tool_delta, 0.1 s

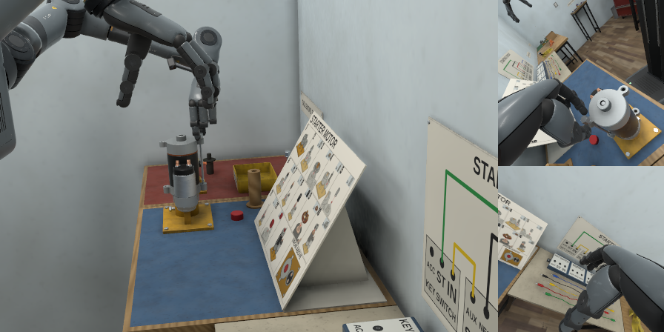R -119 176 870, 0 100 0, 100 0 -6, 96, tips 17 -13 122, 29 106 123, 6 107 125, -18 107 121. L -133 398 1525, 1 100 0, 2 0 100, 9, tips 16 -29 123, 25 -65 125, 6 -43 71, -13 -40 64. Base. Camera 1461, -1 31 95, 100 5 0

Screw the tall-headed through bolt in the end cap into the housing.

R499500500 L502502500501500449501t500500500i501500500m500499503r500500502 B500500500
